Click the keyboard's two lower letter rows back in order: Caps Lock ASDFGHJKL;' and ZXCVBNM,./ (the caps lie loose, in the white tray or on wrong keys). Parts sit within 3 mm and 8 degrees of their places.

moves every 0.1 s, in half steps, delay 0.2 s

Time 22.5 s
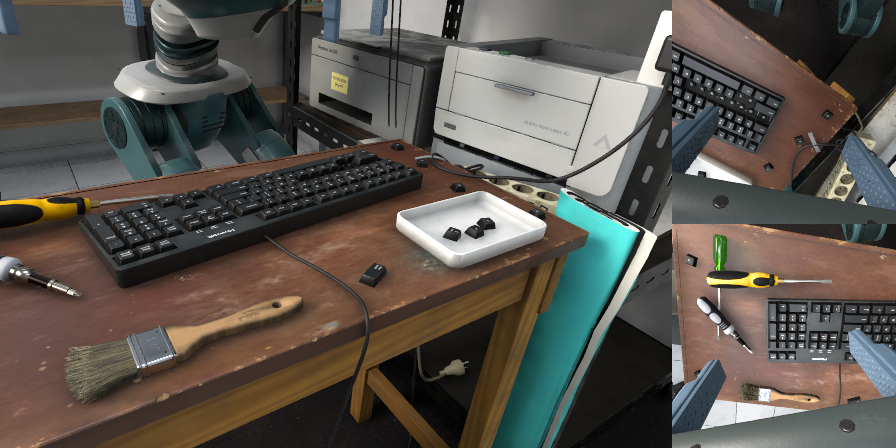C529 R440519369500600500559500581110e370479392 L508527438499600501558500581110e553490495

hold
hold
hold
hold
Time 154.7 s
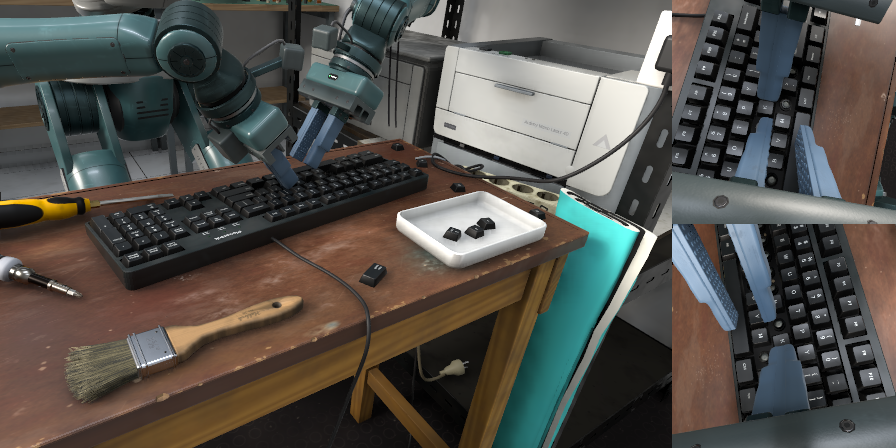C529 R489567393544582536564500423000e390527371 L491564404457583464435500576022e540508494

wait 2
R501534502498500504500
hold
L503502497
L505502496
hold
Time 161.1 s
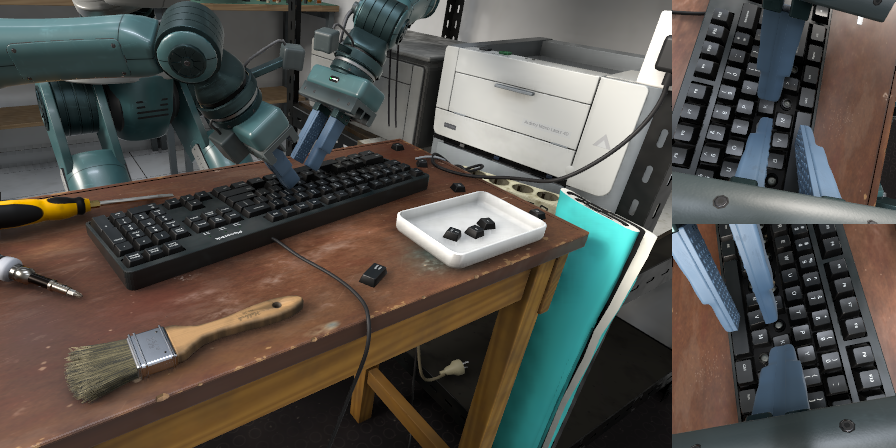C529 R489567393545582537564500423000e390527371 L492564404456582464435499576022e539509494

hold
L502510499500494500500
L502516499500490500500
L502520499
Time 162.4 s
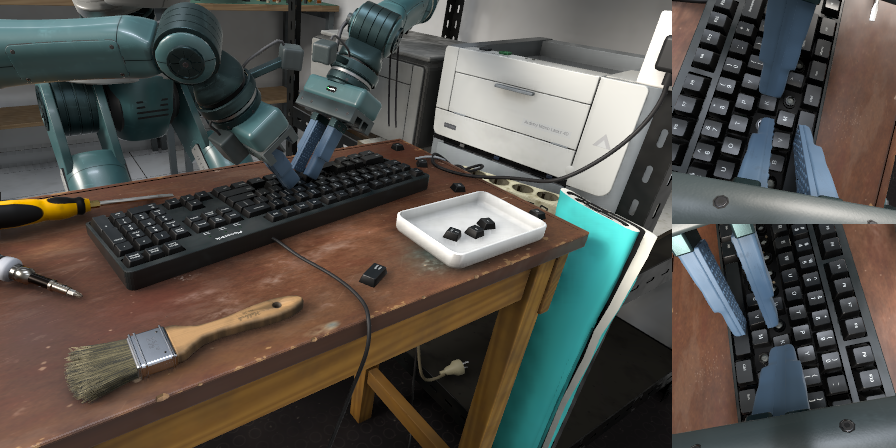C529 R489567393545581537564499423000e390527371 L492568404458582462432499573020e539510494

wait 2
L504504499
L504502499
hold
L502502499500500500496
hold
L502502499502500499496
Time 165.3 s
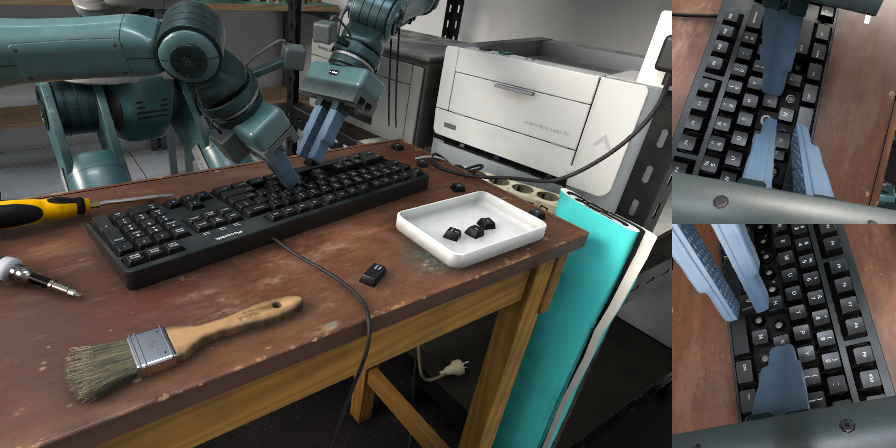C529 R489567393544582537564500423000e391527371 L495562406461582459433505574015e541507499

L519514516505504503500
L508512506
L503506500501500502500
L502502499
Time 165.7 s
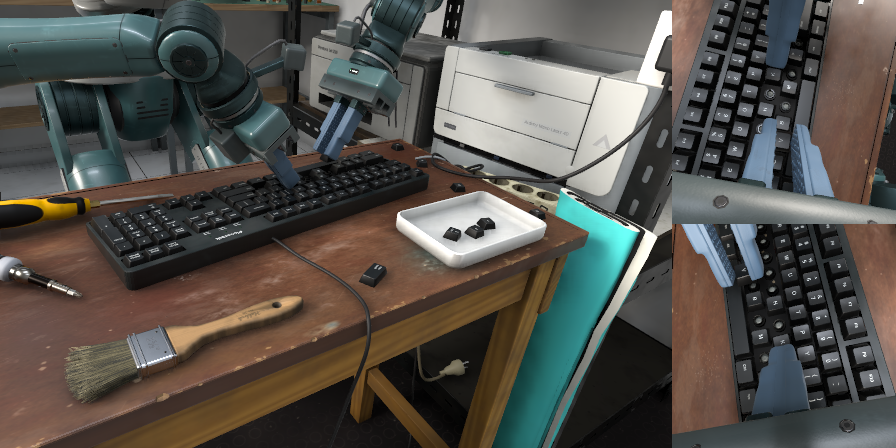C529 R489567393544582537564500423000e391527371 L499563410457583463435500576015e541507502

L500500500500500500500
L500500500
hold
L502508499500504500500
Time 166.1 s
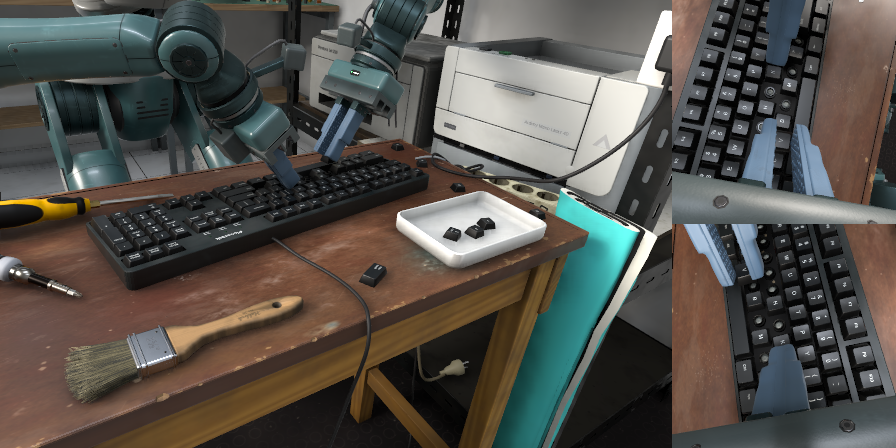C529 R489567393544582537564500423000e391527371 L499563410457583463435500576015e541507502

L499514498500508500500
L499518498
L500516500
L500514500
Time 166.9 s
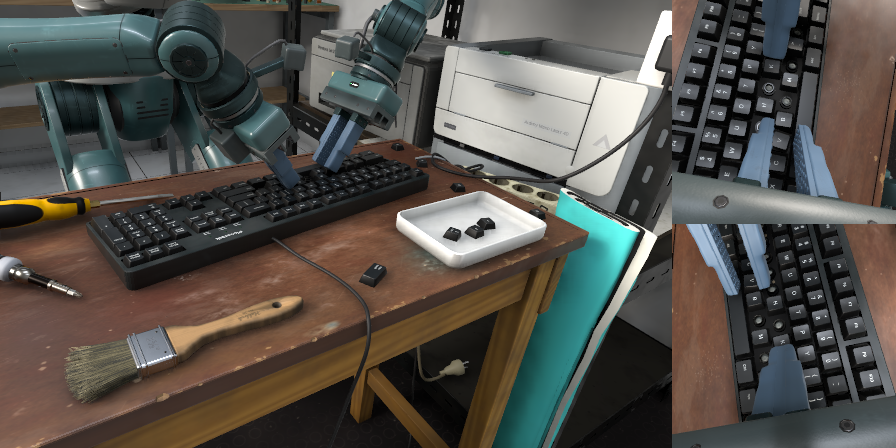C529 R489567393544582537564500423000e391527371 L499567410456583465438500578023e541509501

L502492499
L502490499
L500490500
hold
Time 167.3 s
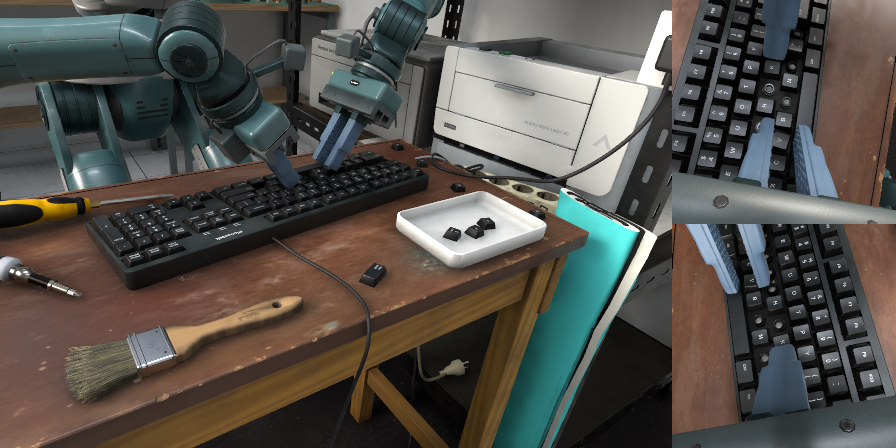C529 R489567393544582537564500423000e391527371 L499566410456583465438500578019e541508501

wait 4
L500500500
L498500501
hold
hold
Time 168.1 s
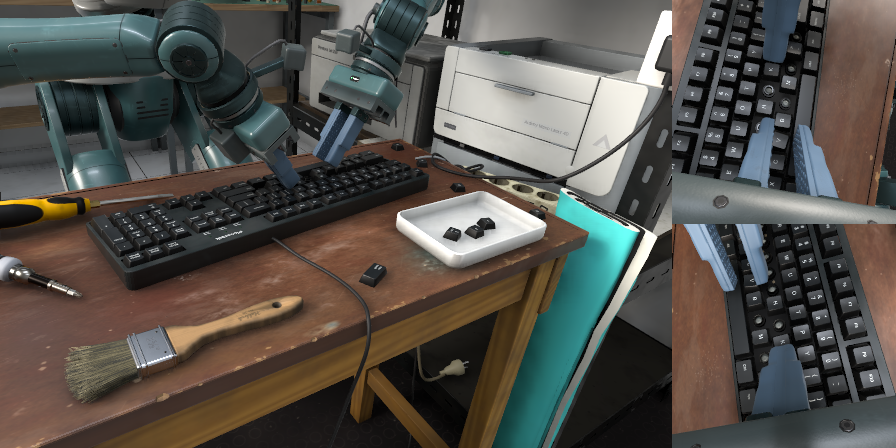C529 R489567393544582537564500423000e391527371 L499565410456583465438500578019e541508501

hold
L500502497500508500481
L500506497500516500500
L499506498500512500500
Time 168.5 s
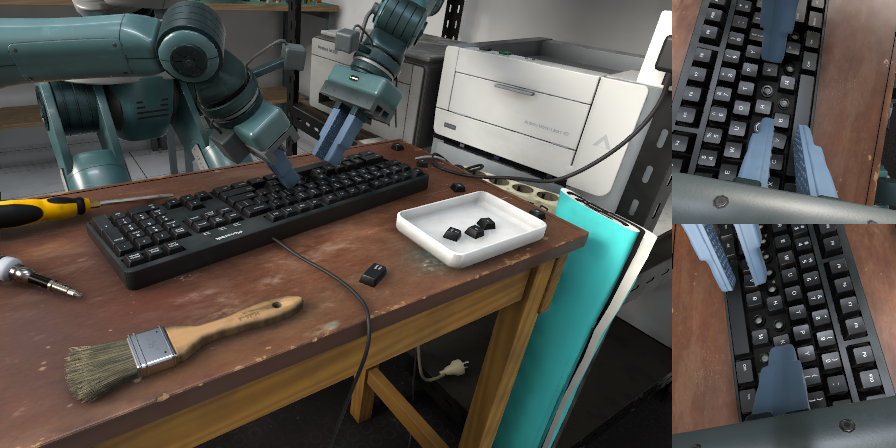C529 R489567393544582537564500423000e391527371 L499565410455583466440500580018e541508501

L500508500
L501510502
L503512500
L502508499500492500500
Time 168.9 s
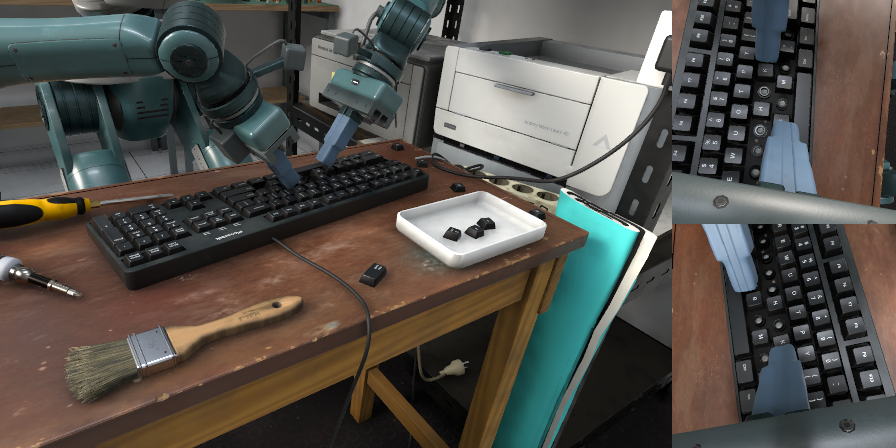C529 R489567393544582537564500423000e391527371 L498567410453583468444500583000e541509500

L500504497500484500500
L502504499500480500500
L502504499501480502500e503492510
L502502499501486502500
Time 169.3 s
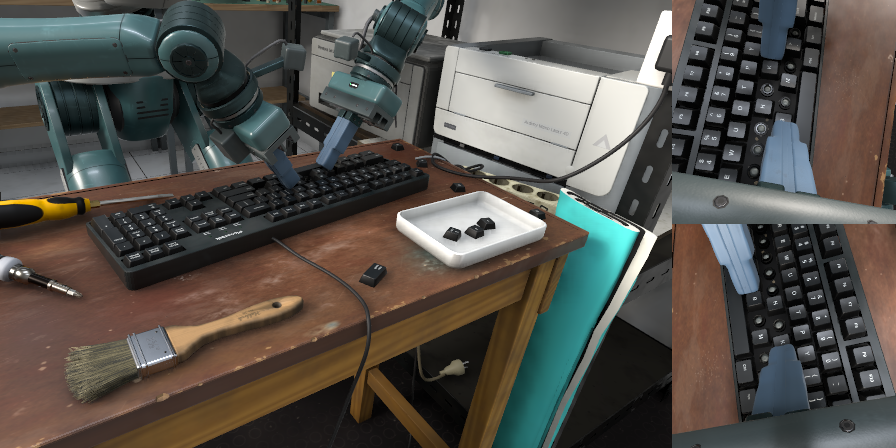C529 R489567393544582537564500423000e391527371 L499567410457582464436501577000e541509501

L500498500
L500494500
L500490500500502500500
L500492500500510500500
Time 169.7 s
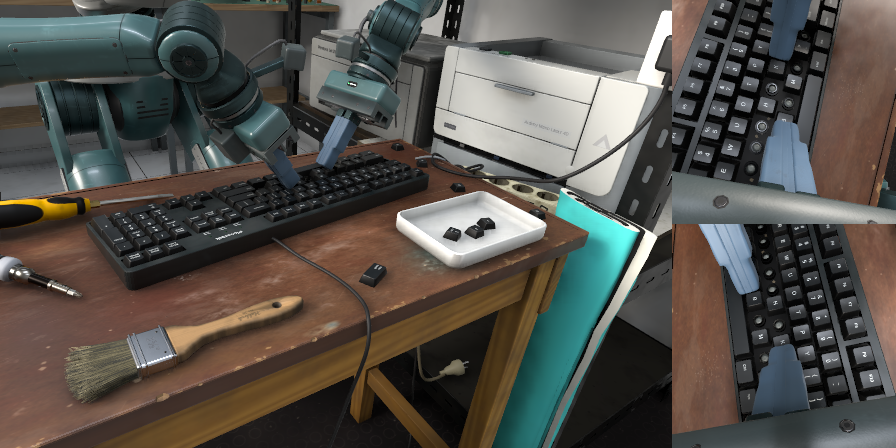C529 R489567393544582537564500423000e391526371 L499566410458582462432500573000e541508502

L500494500500516500519
hold
L500500500500504500500
hold
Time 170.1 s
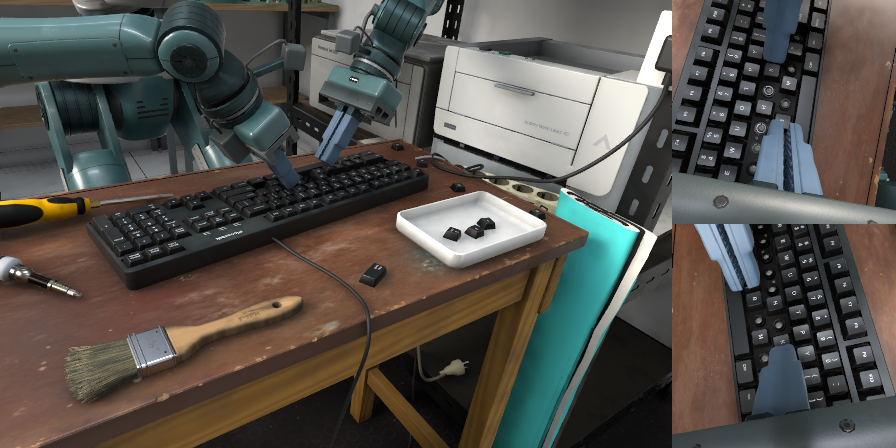C529 R489567393544582537564500423000e391526371 L499565410456582465437500578013e541507501

hold
hold
L502502499500500500481
hold
L500504500
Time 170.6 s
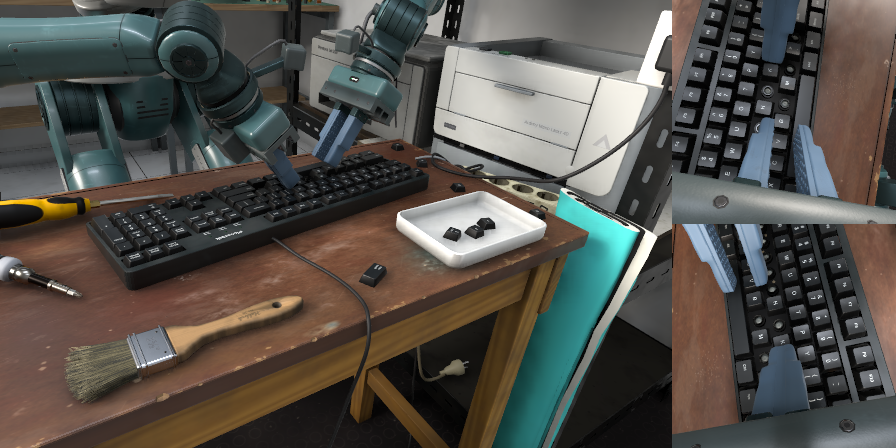C529 R489567393544582537564500423000e391526371 L499565410456582465438500578011e541507501

L500506500
L500510500
L502516499
L502532499
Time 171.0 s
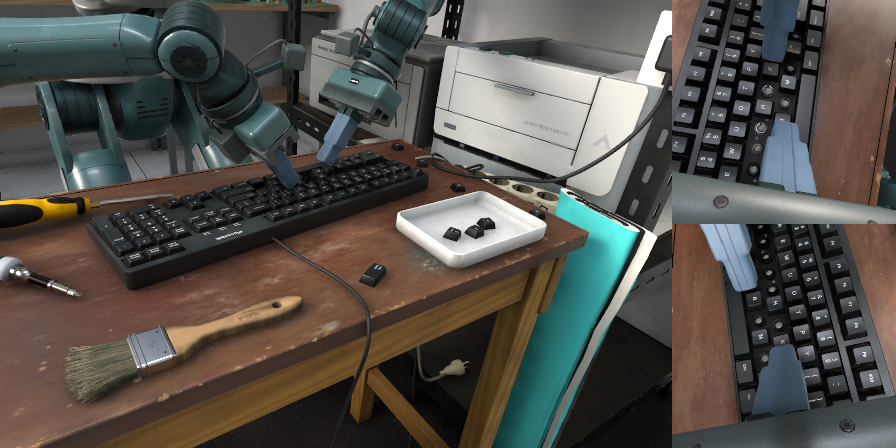C529 R489567393544582537564500423000e391526371 L499567410456582465438500578000e541508501

L500546500
L501548502
hold
L501548502
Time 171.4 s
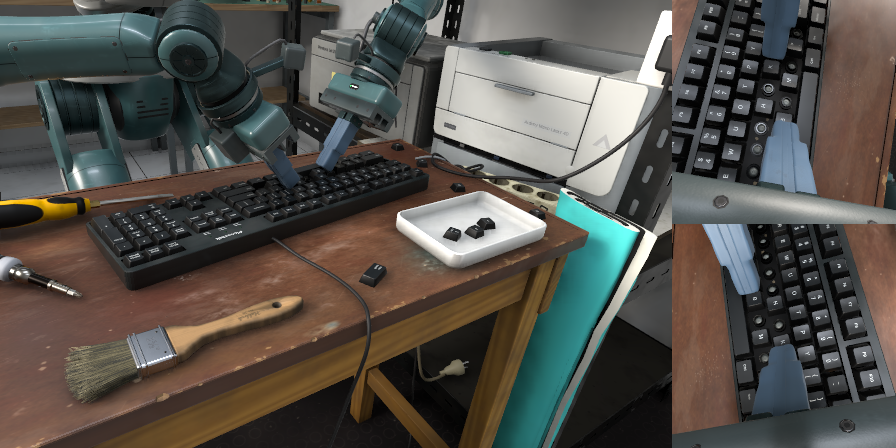C529 R489567393544582536564500423000e391526371 L499568410455581463438501578000e540509501

hold
R500508500 L501546502
R500498500 L501532502
R497488500 L501514502
R492480491 L500500500
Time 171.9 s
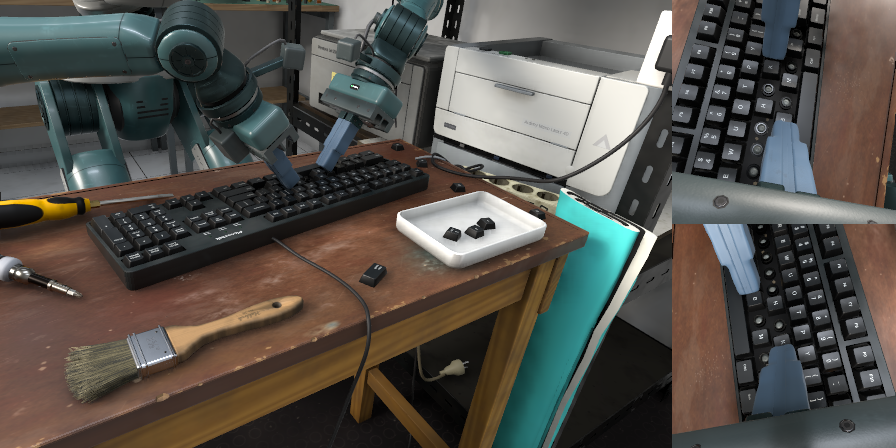C529 R489566393543582536564500423000e391526371 L499568410455581464438500579000e541509501

R483478483 L497486497503498497522
R468484472 L488474486
R456494464 L477472470
R453504464 L457480447500498500500
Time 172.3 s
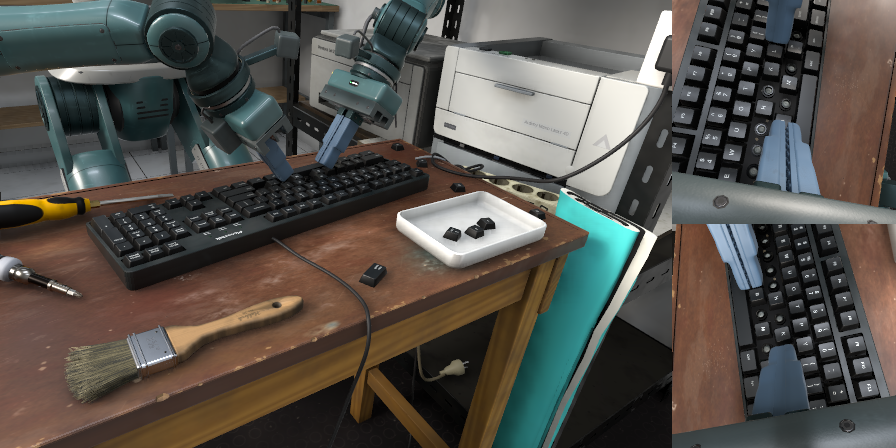C529 R485563390543583536564500423000e387524369 L498565408456582465438500578010e541508500

R462508467 L442488429500496500500
R475514477 L441494427
R487520488 L451500436499496498500
R495522497 L465508456
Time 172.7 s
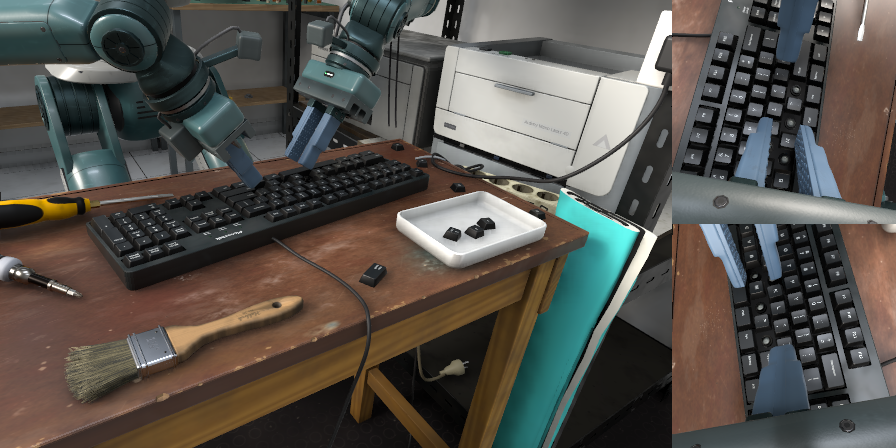C529 R477564383543582536564500423000e379523368 L487562395456583464436500577022e537508485

R497524500 L480514473
R500526500 L491512487
R500532500
R498534501
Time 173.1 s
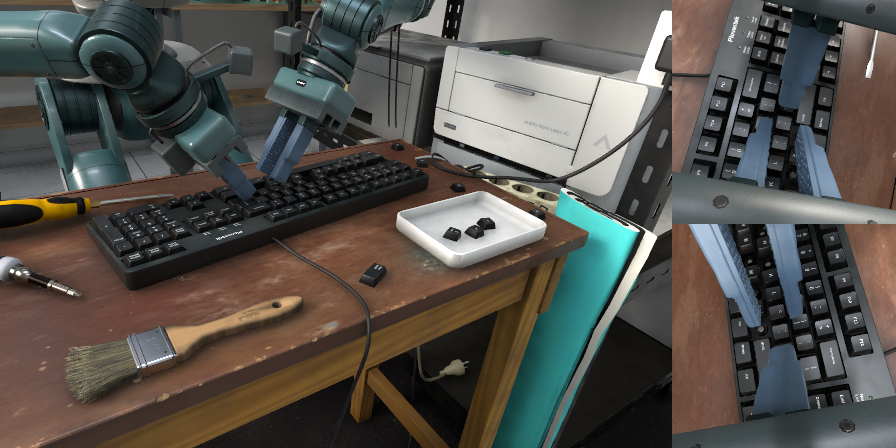C529 R476567382544582537564500423000e378524368 L481563388457583463435500576022e533510478

hold
hold
hold
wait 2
L503502497
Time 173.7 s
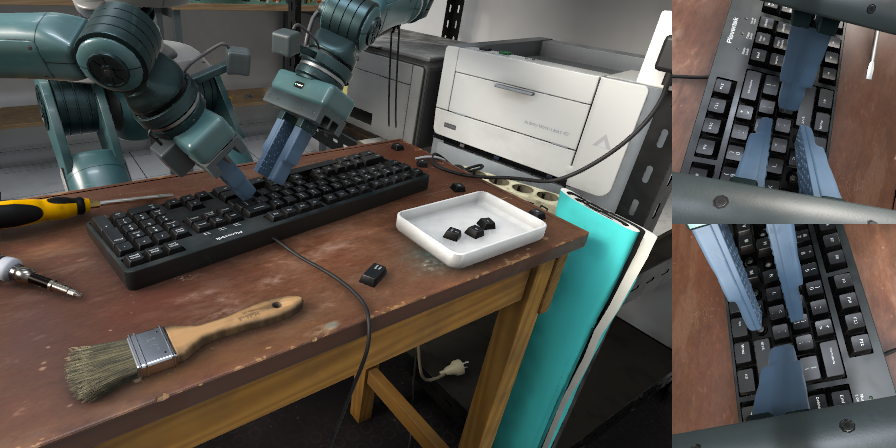C529 R476567382545581537564500423000e377524369 L482564388457583463435501576022e533510478

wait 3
L502512499
L500522500
L500526500
L502520499e499502498
L502512499
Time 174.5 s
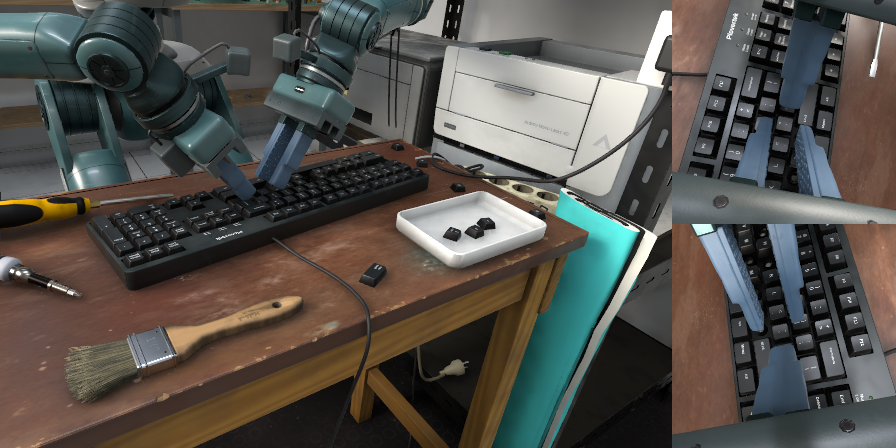C529 R476567382545581537564500423000e377524369 L482567389457583463435501576022e533512478

hold
L502506499
L502506499501500502497
hold
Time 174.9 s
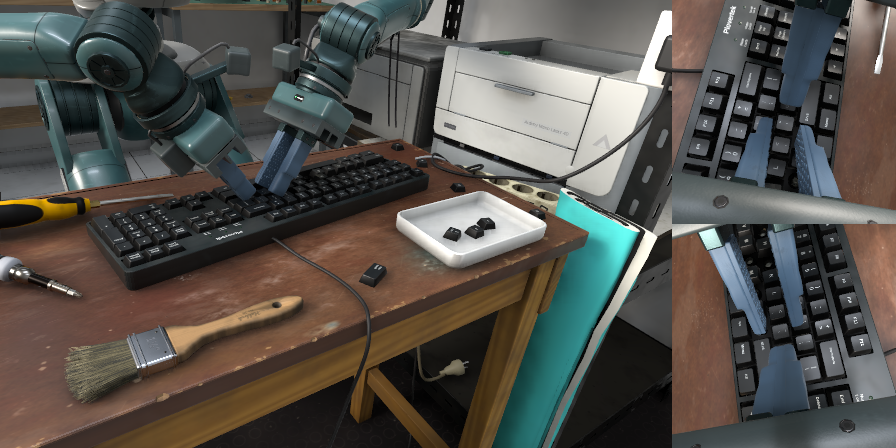C529 R476567382545581537564499423000e377524369 L481568388457582463435501576022e533511478

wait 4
L500504500
L500502500
hold
hold
L502502499502500499496
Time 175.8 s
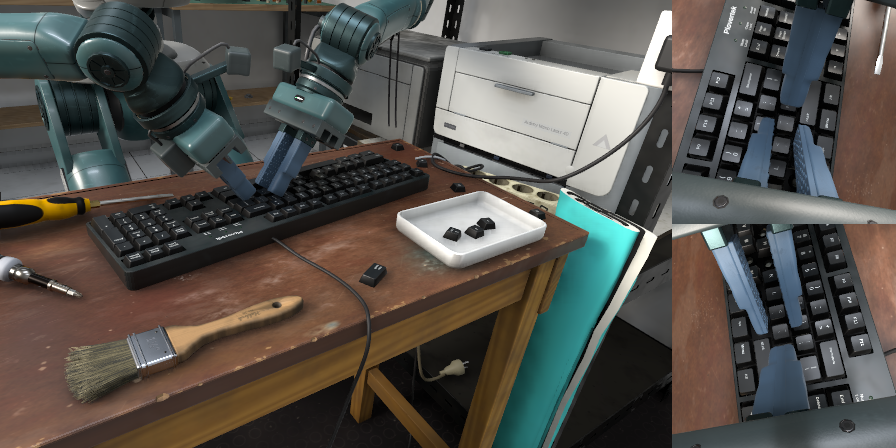C529 R476567382545581537564500423000e377524369 L481568388457582463435500576020e533511478

hold
L502504499501500502496
hold
L502504499500500500496
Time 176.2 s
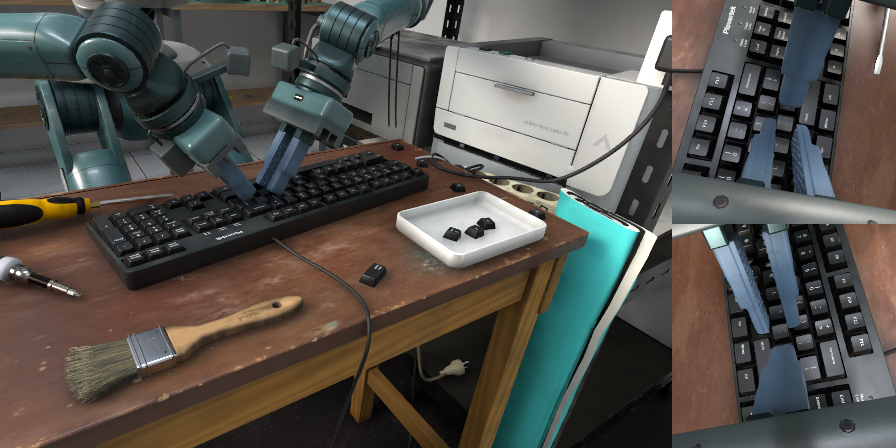C529 R476567382545581537564499423000e377524369 L481567388457583463435500576016e533511477

hold
hold
L502500499499500498490
L502498499496500495500
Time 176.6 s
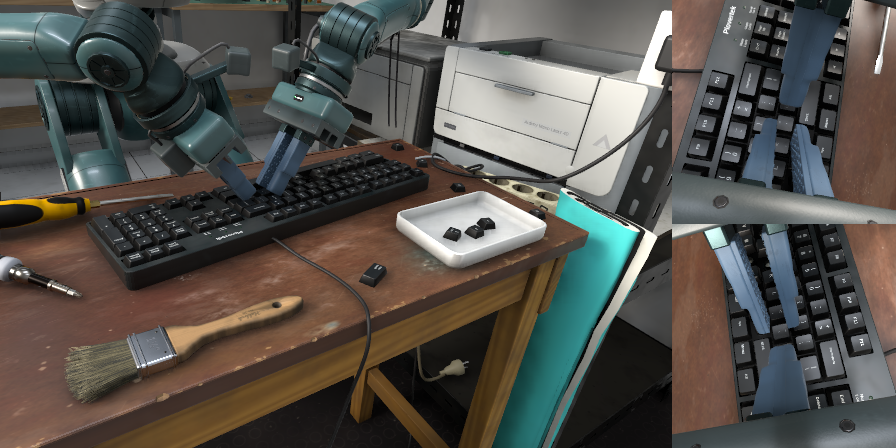C529 R476567382545581537564500423000e377524369 L481568388458582463435501576015e533511478

L502496499492500494500
R498534501 L502494499492502494500
L502494499493500495500
L502492499495500497500
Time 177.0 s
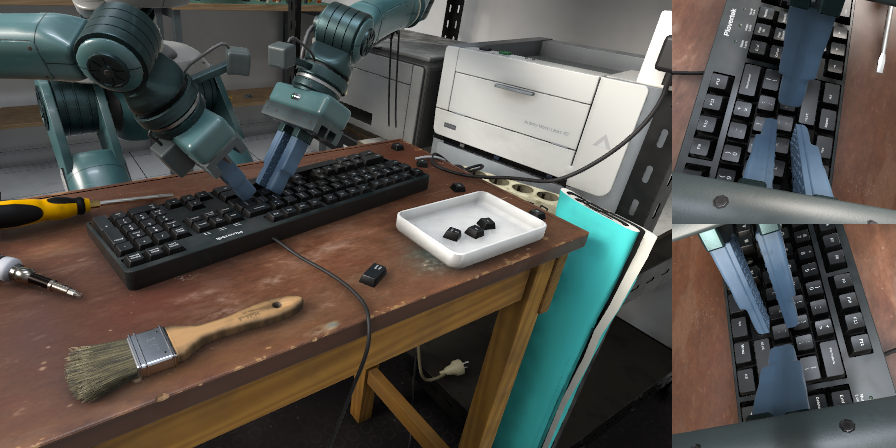C529 R476567382545581537564500423000e377524369 L481567389461582459436507576015e533511479

hold
L502496499499500498500
hold
hold
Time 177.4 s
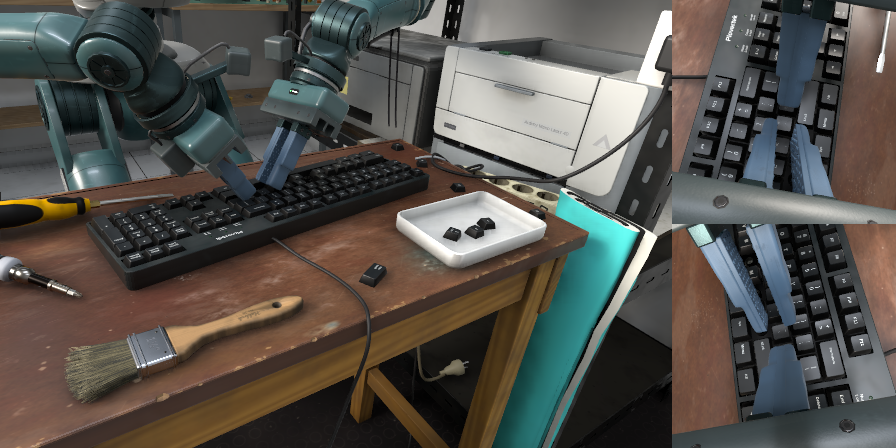C529 R476567382545581537564500423000e377524369 L481566389462582457436510576014e534510479

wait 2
R498522501 L502498499500500500506
R498512501 L502492499
R498510501 L504484505501500502500
L504480515505500503500
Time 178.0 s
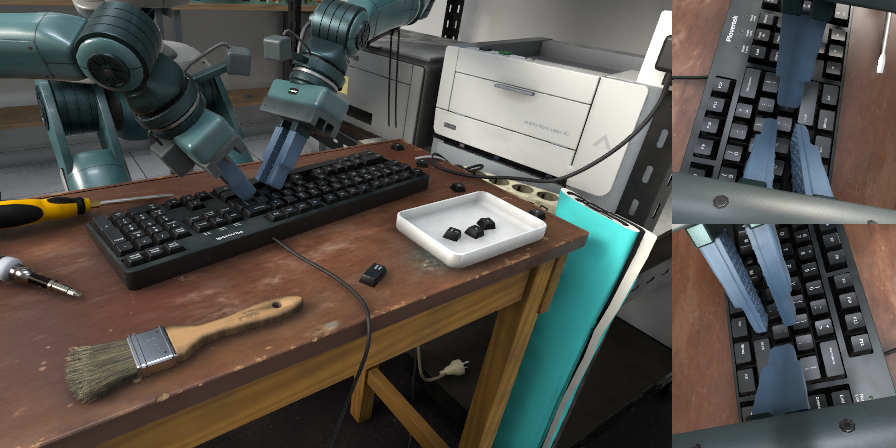C529 R476567382544582537564500423000e378524368 L482565389463582457435510576015e534510479

L508484528509500508500
L510492536511500509500
L510504531509500508500
L507512520
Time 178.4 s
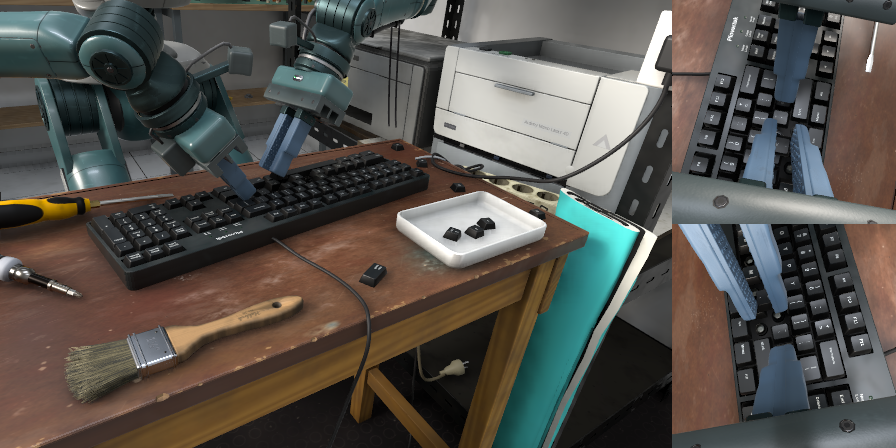C529 R476567382544582537564500423000e378524368 L483562393460583460435505576015e537508483

L502512509503502503500
hold
hold
hold
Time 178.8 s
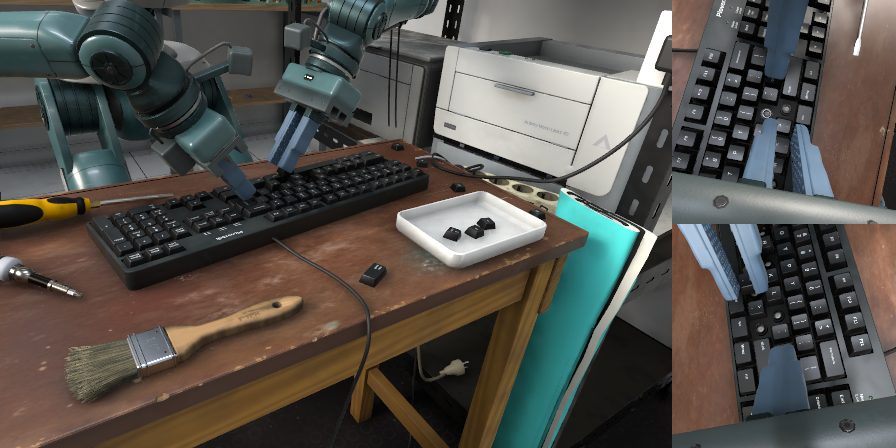C529 R476567382544582536564500423000e378524368 L484563397457582464436500576015e537509485

hold
hold
L500502500
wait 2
L498506501
L498512501
L500516500
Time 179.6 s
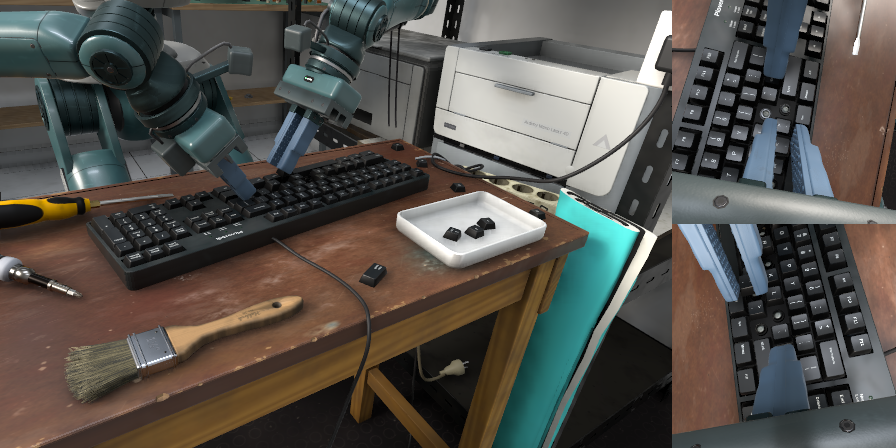C529 R476567382544582536564500423000e378524368 L484564397457582464436500577015e537509485

L502516499
L500514500
L500510500500500500510
L500506500500500500505
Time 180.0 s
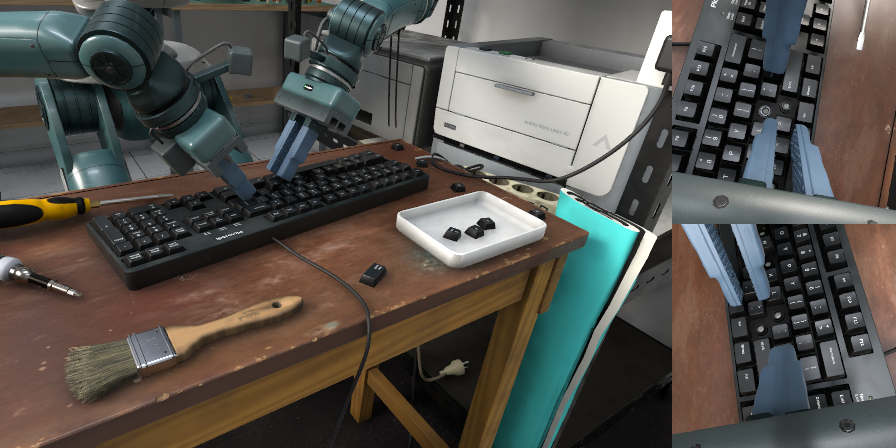C529 R476567382544582536564500423000e378524368 L484567397457582464436500577015e536510485

hold
L500502500
hold
L500498500
L500494500
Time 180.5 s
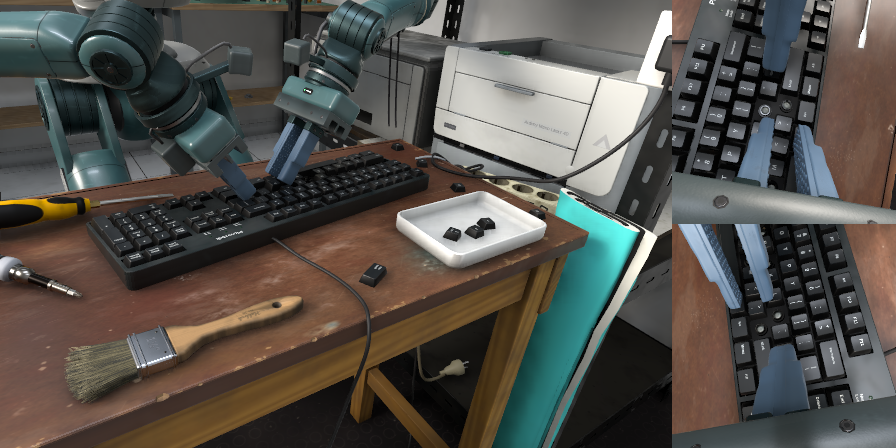C529 R476567382544582536564500423000e378524368 L484567397457582463436500577020e536511485

L500490500
L500490500
L502494499
hold
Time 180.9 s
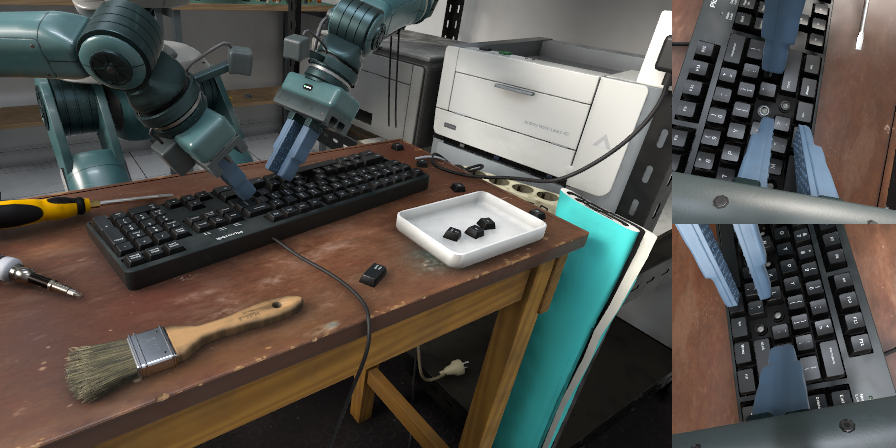C529 R476567382544582536564500423000e378524368 L483565397457582464436500577020e537510486

hold
hold
L501502502500504500481
L503502503500506500500
L504504502500504500500
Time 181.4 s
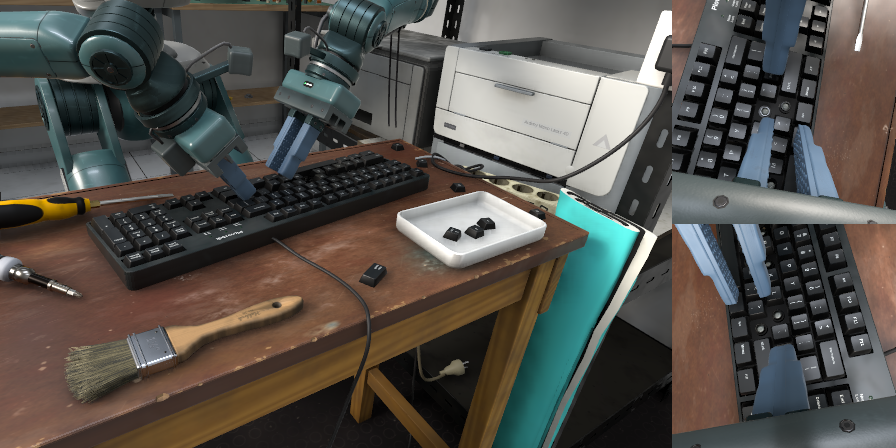C529 R476567382544582536564500423000e378524368 L484565397457582464436500577020e537510486

L503506500
L500510500
L500512500
L500508500500494500500
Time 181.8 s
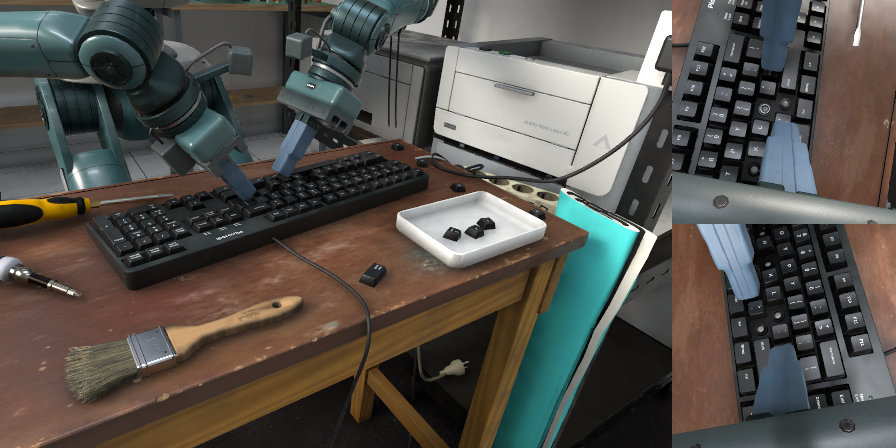C529 R476567382544582536564500423000e378524368 L484566397456582465438500578000e537510486

L500508497500488500500
L502526499500490500500
L500546500
L501548502
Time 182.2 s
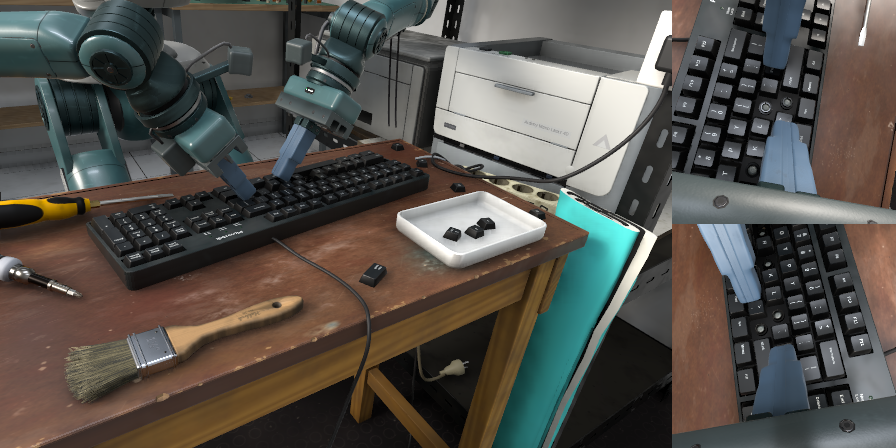C529 R476567382544582536564500423000e378524368 L484567397457582462434501575000e537511487

R500510500
hold
hold
R500500500 L500530500
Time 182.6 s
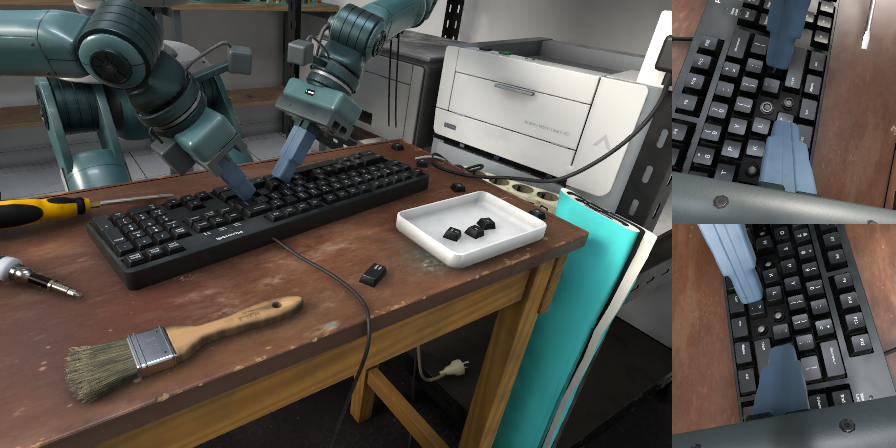C529 R476567382544582536564499423000e378524368 L484568397457581460433501575000e537512487

R499488498 L500514500
R490480495 L500500500
R481478490 L499486498503500497522e504484492
R469488485 L497474490e503480485
